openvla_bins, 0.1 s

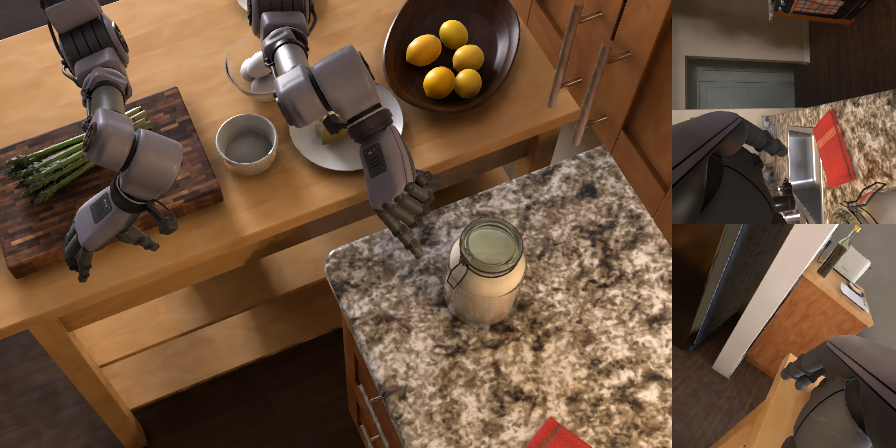R -341 53 1528, 4 48 88, -93 33 -14, 96, tips 15 -12 123, 26 105 124, 5 106 125, -16 106 122, -40 102 103. L 128 -14 1374, 75 47 46, 20 -83 52, 71, tips 15 12 123, 26 -105 125, 5 -44 74, -11 -40 66, -27 -38 59. Base. Camera 2389, -3 -47 -88

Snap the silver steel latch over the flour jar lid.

128 128 128 128 128 128 255 128 128 128 128 128 128 128 128 128 128 128 128 128 128 128 128 128 127 128 128 128 189 128 128 128 128 128 128 128 128 128 128 128 128 128 128 128 128 128 128
